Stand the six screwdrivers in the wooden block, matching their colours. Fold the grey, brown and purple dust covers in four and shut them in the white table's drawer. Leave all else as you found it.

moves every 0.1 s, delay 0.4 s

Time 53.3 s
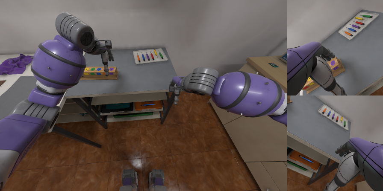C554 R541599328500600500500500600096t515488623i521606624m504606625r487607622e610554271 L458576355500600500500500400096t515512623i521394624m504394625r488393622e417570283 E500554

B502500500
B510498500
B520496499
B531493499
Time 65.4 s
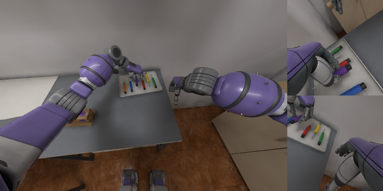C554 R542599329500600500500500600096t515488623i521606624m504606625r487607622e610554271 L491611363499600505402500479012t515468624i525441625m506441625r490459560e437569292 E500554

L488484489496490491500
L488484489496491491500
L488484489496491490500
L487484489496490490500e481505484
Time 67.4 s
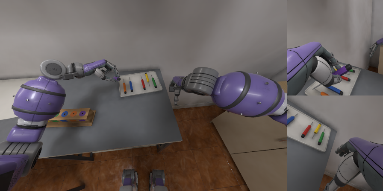C554 R542599329500600500500500600096t515488623i521606624m504606625r487607622e610554271 L465581339565576502458538417012t515468624i525441625m506441625r490459560e407584251 E500554

L485500488496490490500
L485500487496490490500
L485499488496491491500
L486499488496491491500
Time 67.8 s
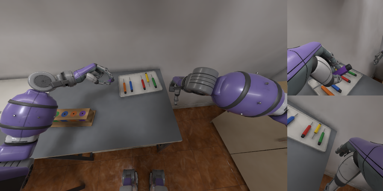C554 R542599329500600500500500600096t515488623i521606624m504606625r487607622e610554271 L459580334574566508477537410012t515468624i525441625m506441625r490459560e406586239 E500554

L486500488496490490500
L485500488496490490500
L486499488496491490500
L486499488496491491500
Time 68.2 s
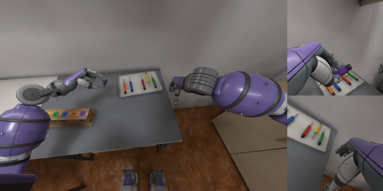C554 R542599329500600500500500600096t515488623i521606624m504606625r487607622e610554271 L452580329581556517496534406012t515468624i525441625m506441625r490459560e407589228 E500554

L485499487496490491500t503491498i498506499m500502500
L486499488496490490500
L486500488496490490500
L486500487496491491500
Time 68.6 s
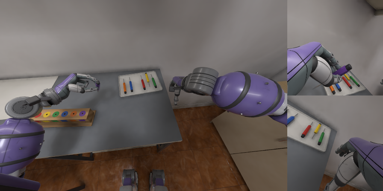C554 R542599329500600500500500600096t515488623i521606624m504606625r487607622e610554271 L446579324586544526515527405012t515468624i525441625m506441625r490459560e411590217 E500554

L486499487496491491500
L486499488496490490500
L486499488496490490500e516501482
L487499488496491490500
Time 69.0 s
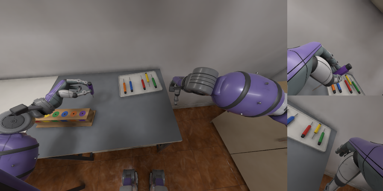C554 R542599329500600500500500600096t515488623i521606624m504606625r487607622e610554271 L440578319587534537533518407011t516467625i524441626m506441626r490459560e416590207 E500554

L487499488496490490500t501493498m500502499
L487499488496490491500
L486500487496491491500
L485506487497493493500
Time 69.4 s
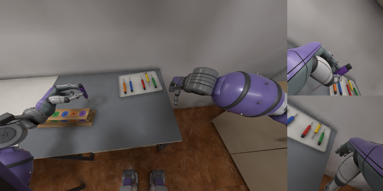C554 R542599329500600500500500600096t515488623i521606624m504606625r487607622e610554271 L433577314584523548548506413011t516467625i524441626m506441626r490459560e422590199 E500554

L484512488498495495500
L486514490499497497500
L489512493
L494507496
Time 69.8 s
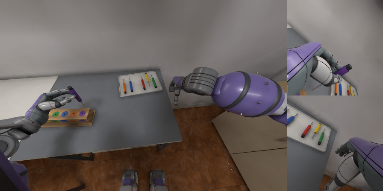C554 R542599329500600500500500600096t515488623i521606624m504606625r487607622e610554271 L427577308579515559560494420011t516468625i524441626m506441625r490459560e428589192 E500554

L498503499
hold
hold
L500501500501500500500
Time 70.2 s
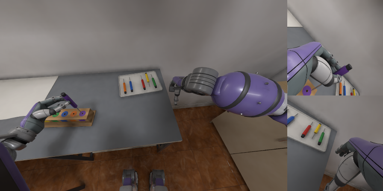C554 R542599329500600500500500600096t515488623i521606624m504606625r487607622e610554271 L421582305578513562563490423011t515468625i524441626m506441625r490459560e430589189 E500554

L500502500502500500500
L500504500503500500500
L500505499503500500500e502500499
L499504499503500499500e498498497
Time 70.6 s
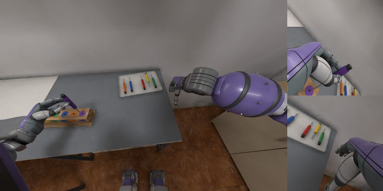C554 R542599329500600500500500600096t515488623i521606624m504606625r487607622e610554271 L421583305578513562563491423011t515468625i524441626m506441625r490459560e431589189 E500554

L499504499e498498498
L500504499502500500500e501500500
L500502500e502501501
Lt500492498
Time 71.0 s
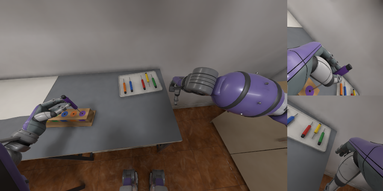C554 R541599328500600500500500600096t515488623i521606624m504606625r487607622e610554271 L421584304578510562563494422011t515468625i524441626m506441625r490459560e432589189 E500554

hold
hold
hold
hold
